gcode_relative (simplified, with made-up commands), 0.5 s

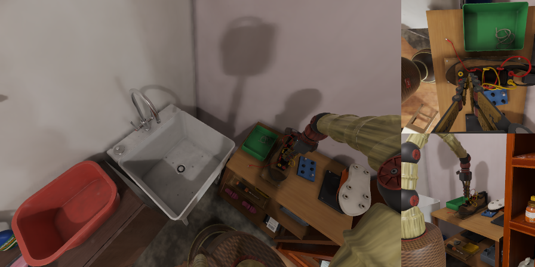R 584 94 155, 0 0 -100, 100 1 0, 5. Base. Head 39 54. Camera 35 239 841, 46 37 -81, 62 -78 0

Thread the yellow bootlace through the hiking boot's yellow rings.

G91 G1 X-7.9 Y-48.9 Z-3.4 A0.1 B0.1 C40.1 S0.0
